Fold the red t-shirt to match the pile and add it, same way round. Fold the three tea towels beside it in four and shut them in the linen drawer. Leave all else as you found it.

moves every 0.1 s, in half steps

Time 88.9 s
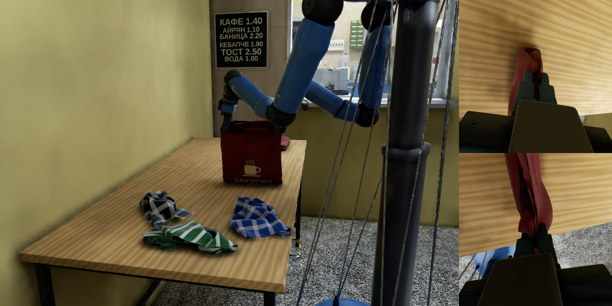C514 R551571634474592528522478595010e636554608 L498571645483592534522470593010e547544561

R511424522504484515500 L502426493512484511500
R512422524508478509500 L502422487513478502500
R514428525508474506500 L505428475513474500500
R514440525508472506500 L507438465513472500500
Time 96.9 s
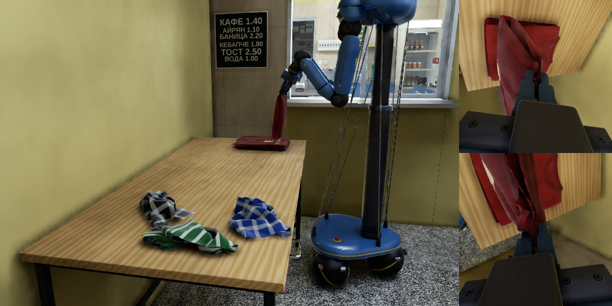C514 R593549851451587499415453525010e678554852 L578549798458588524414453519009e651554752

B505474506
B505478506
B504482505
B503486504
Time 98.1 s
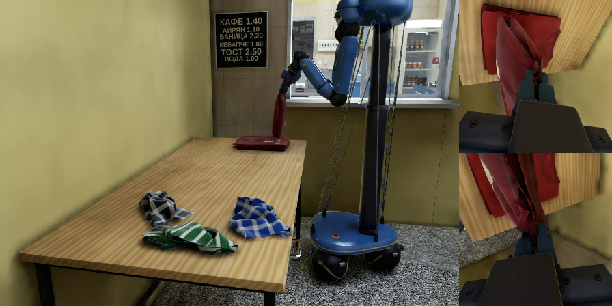C514 R592549861451587499415453524010e678554864 L579549807458588523413453518009e653554765

hold
hold
hold
hold
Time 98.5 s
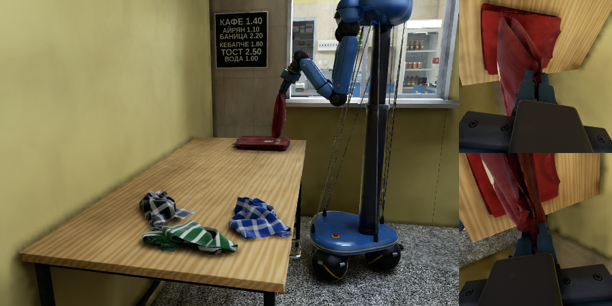C514 R592549861451587498415453524010e678554864 L579549807458588523413453518009e653554765

hold
hold
R506502499 L506502499
R514504497501500498500 L514504497500500498500
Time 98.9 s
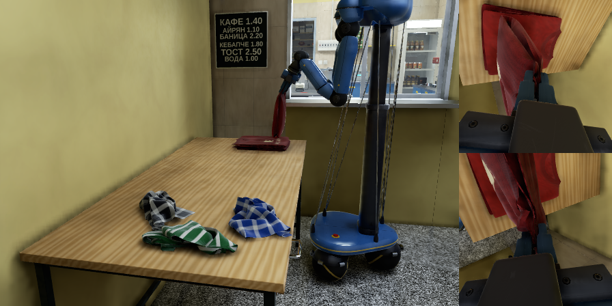C514 R593550860452587499415453524010e678554864 L580550807458588523413454518009e653554764

R523508494501500496500 L523508494497500497500
R531514493501500494500 L531514491497500497500
R531520493501500494500 L531518491497500495500
R527522493501500494500 L527520493497498495500
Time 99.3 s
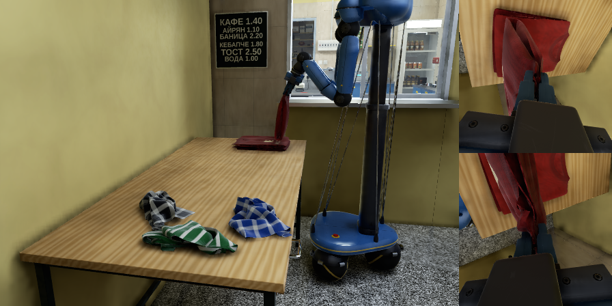C514 R599553859455589499413457524010e683554865 L586553805461590521412457519009e658554762

R521526495501500494500 L523524494497498495500
R518528496501498494500 L518528496497500495500
R510530498501498494500 L510532498497500495500
R502532500501500494500 L502532500497500495500
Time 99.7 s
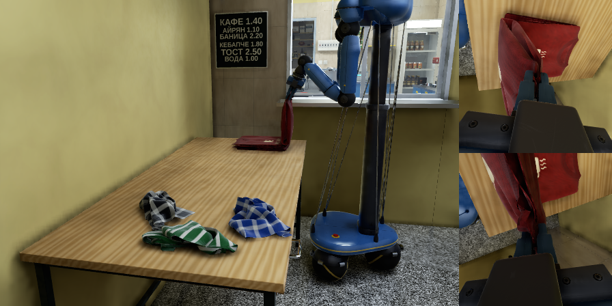C514 R602560858460591499411461523010e689554865 L589560804465592518410461520009e662554759

R488534503502500491500 L488534501496500493500
R475536506502500489500 L472536505496500491500
R465538508500500490500 L465538508496498491500
R461538509500500490500 L463538509496498491500
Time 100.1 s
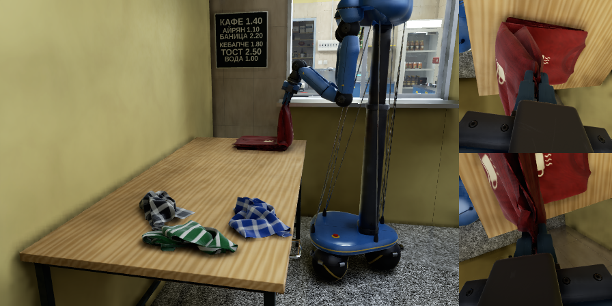C514 R596568859467594499408468523010e685555865 L583568806471595515407468520009e659555761

R461538509502500489500 L461536509496500491500
R461536509502500491500 L461534509496500493500
R459534510500500492500 L459536508496500493500
R457534510500500490500 L457536508496500493500
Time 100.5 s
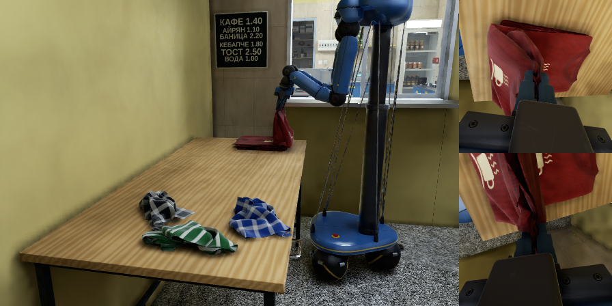C514 R587577862474597499406475523010e676554864 L574576808477597512406475522009e651554765

R455536511500500490500 L457536510496500491500
R455538511500500492500 L455538511496500491495
R457538510500500492500 L455538509496500493500
R459536510500498492500 L459536508496500493500
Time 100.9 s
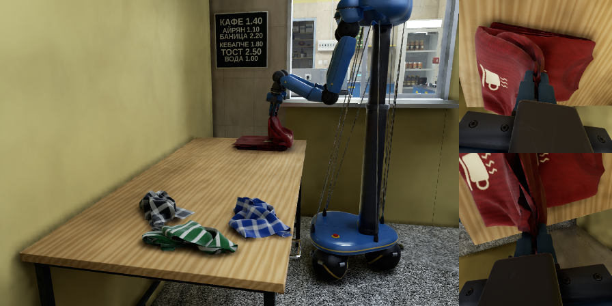C514 R577585864481598499405482523010e666552865 L564585810484598509404482522009e642552769

R459536510502498491500 L461536509496500493500
R459536510502500491500 L461536509496500493500
R461536509500500492500 L459538510496500493500
R459538510500500492500 L459538510496500493500
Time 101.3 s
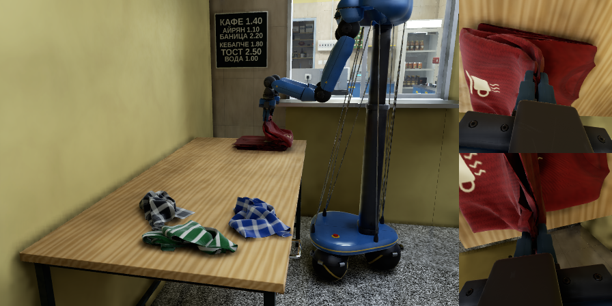C514 R568594866488599499403488523010e655549865 L555594812490599506403489523008e633549774

R459538510500500492500 L459538510497500495500
R461538509500500492500 L461538509497500495500
R461538509500500492500 L461538509496500493500
R461538509500500492500 L461538507496500493500
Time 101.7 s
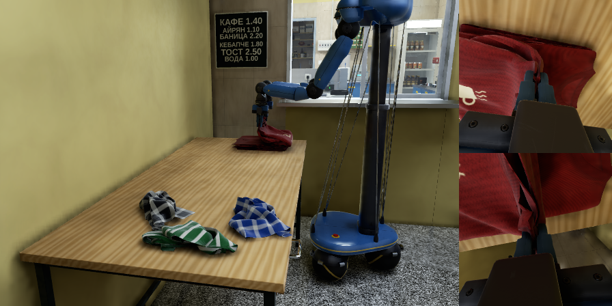C514 R559603868495600499403495523010e644544866 L546603814496600503403495523008e622544778

R461536509501500494500 L463536507496500493500
R465534508501500494500 L465534508496500493500
R475526506501500496500 L475526506
R484514504501500498500 L484514504498500499500
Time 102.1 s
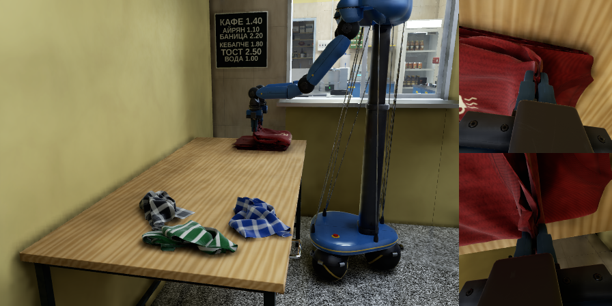C514 R552610870499600500403499523010e632537867 L539610816500600500403500523008e612537783

R494504501 L494506501
hold
hold
R502500501500500498500
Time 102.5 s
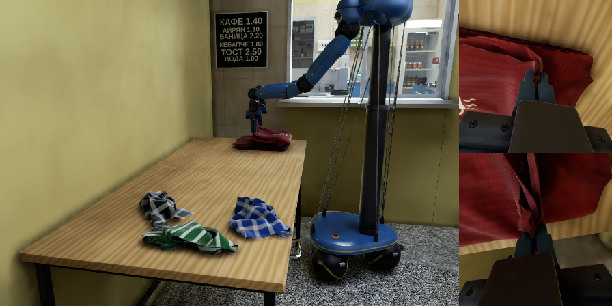C514 R552610870499600500403499523010e631536867 L539610816500600500403500523008e610536783

R500500502
hold
R500500500
hold
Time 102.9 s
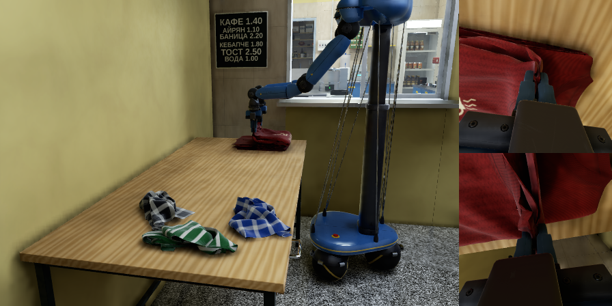C514 R551610870500600500403500523010e630535867 L539610816500600500403500523008e610536783

hold
hold
hold
hold
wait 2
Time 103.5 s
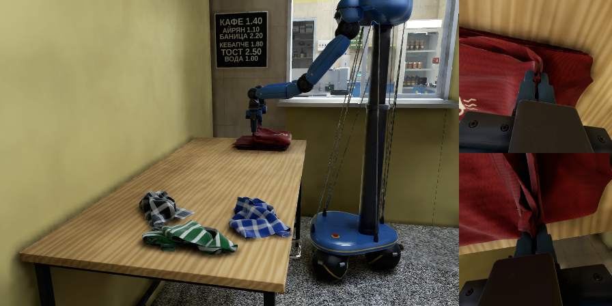C514 R551610870500600500403500523010e630535867 L539610816500600500403500523008e610536783

hold
hold
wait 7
R500498500 L500498498
Re502510500 Le500508500
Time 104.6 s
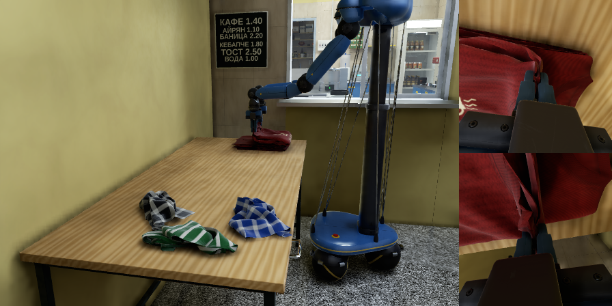C514 R551610870500600500403500523010e630535867 L539610816500600500403500523008e610536783

L500498500
Re506522501 Le503522497
Re506528501 Le504528499
Re504532499 Le504532499
